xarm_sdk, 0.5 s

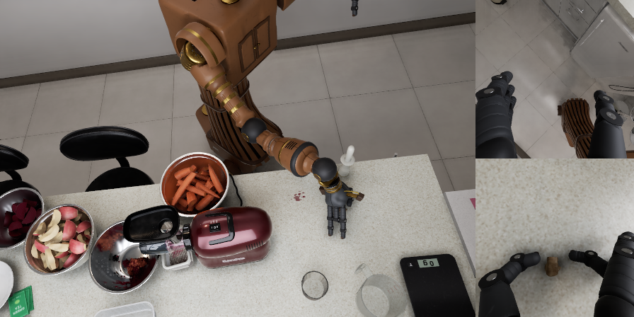R 818 -309 6, 49 2 -87, 23 -97 11, 41, tips 0 -31 129, 23 99 132, 0 28 130, -23 99 132. L 418 373 254, 43 -6 -90, -4 -100 5, 126, tips 0 76 145, 23 -74 147, 0 -74 147, -23 -74 147. Camera 915 -784 1200, -40 29 -87, 74 66 -12
right.set_servo_cartesian([818.1, -308.9, 6.1, 173.0, -28.6, 16.5])
right.set_gripper_position(278)
right.move_thumb(0.0, -30.7, 129.1)
right.move_index(23.0, 99.4, 132.0)
right.move_middle(0.0, 28.2, 130.3)
right.move_ring(-23.0, 99.0, 132.4)
left.set_servo_cartesian([417.9, 372.7, 254.0, 176.8, -25.6, -1.2])
left.set_gripper_position(850)
left.move_thumb(0.0, 75.7, 144.9)
left.move_index(23.0, -74.1, 146.5)
left.move_middle(0.0, -74.1, 146.5)
left.move_ring(-23.0, -74.1, 146.5)

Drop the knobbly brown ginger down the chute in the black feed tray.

right.set_servo_cartesian([809.6, -309.1, 4.2, 177.3, -16.7, 11.0])
right.set_gripper_position(274)
right.move_thumb(0.0, -30.2, 129.8)
right.move_index(23.0, 102.2, 129.2)
right.move_middle(0.0, 28.0, 130.2)
right.move_ring(-23.0, 103.0, 129.0)
left.set_servo_cartesian([418.2, 372.8, 253.8, 176.8, -25.6, -1.2])
